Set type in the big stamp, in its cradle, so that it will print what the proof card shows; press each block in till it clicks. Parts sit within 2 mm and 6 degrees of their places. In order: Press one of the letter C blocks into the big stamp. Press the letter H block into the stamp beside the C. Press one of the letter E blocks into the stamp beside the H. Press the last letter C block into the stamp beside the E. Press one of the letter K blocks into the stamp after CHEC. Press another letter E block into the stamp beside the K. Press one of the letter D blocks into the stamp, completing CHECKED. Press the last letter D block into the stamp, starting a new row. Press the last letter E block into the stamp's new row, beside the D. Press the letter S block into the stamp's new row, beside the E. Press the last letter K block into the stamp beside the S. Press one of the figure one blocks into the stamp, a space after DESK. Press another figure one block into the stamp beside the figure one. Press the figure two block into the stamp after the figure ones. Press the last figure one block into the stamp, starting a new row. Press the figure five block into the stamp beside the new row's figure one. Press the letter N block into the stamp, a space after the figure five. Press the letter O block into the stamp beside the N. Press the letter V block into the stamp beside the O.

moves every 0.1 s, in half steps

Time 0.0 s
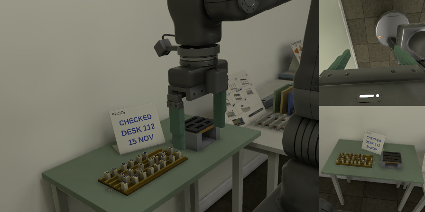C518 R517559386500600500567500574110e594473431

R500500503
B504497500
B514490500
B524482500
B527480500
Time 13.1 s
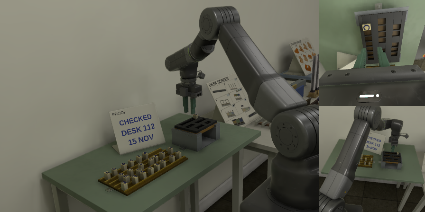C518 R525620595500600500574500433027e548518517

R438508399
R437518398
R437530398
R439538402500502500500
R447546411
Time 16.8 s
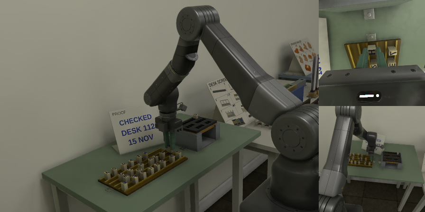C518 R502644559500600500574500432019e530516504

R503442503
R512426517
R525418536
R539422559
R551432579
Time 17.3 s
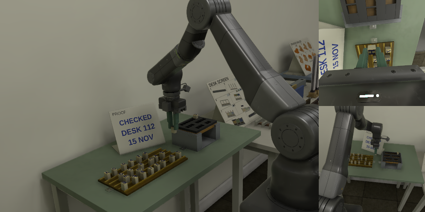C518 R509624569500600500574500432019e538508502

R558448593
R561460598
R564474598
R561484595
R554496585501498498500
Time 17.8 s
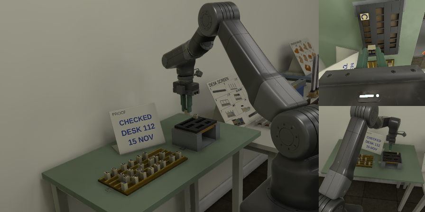C518 R525616595500600499574500432019e547515514

R546506573
R533518548
R521526528502500501500
R507526511
R502520501
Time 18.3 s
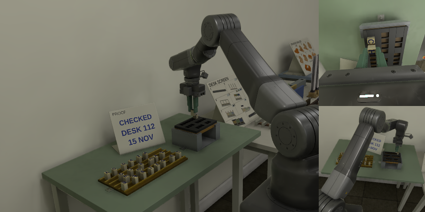C518 R531622605500600500574500433019e550524523

R500510497
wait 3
R500498497
hold
R498498496
hold
hold
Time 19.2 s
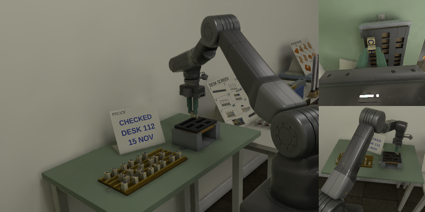C518 R531623605500600500574500433019e549525523

hold
R501506498
R501514498
R501514498
R500510497
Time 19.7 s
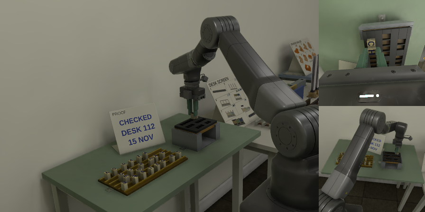C518 R531626605500600500574500433019e549526524

R500508497
R500510497
R500514497
R500514497
R500514497
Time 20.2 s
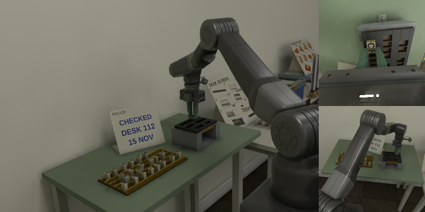C518 R531628605500600500574500433019e549527524

R500516497
R500518497
hold
hold
R500510497500500500510
R500502497500500500508
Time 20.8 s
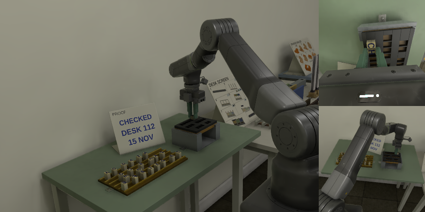C518 R531628605500600500574500433019e548528525

R500500497
hold
hold
hold
hold
hold
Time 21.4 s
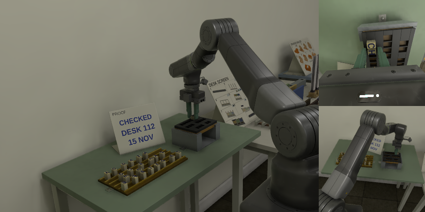C518 R531629605500600500574500433027e549528525

hold
hold
hold
R501488498
R501476496
R496460492
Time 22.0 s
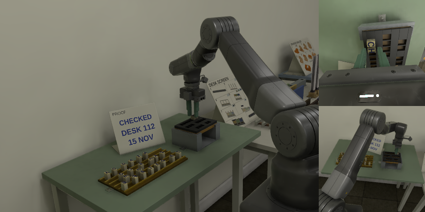C518 R531626605500600500574500433027e549526524

R488450483500498500500
R475450461500492500500
R460456435500486500500
R444470414500476500500
R433482400500464500500
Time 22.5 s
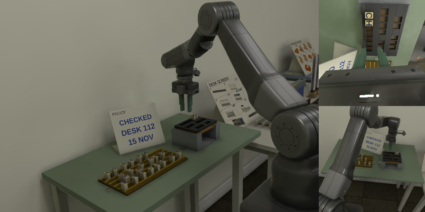C518 R521615590500600500583500444027e546514514

R429494391500458500500
R428500390500456500500
R429506391500456500500
R429510391500456500500
R429516391500456500500
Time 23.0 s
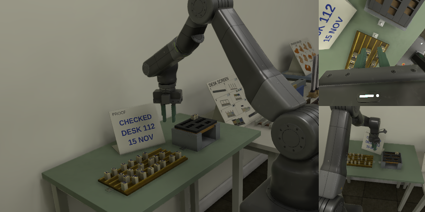C518 R501617562500600501598500482027e538504497

R429520391500456500500
R431522393499456502500
R431522395499456502500
R431526395498456499500
R431530395498456499500
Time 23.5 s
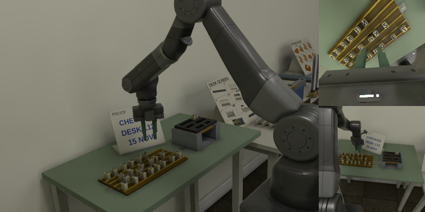C518 R482624533501600500597499523027e528502483

R431534395500456500500
R434538398499456502500
R439540405499456502500
R447542417499456502500
R460544435500458500500
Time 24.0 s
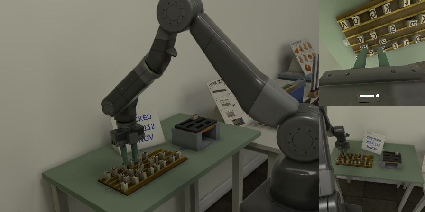C518 R466635509500600500580500560027e515506471

R472542456500464500500
R485534477499472502500
R496522492499482502500
R503510500
R504502501500498500500
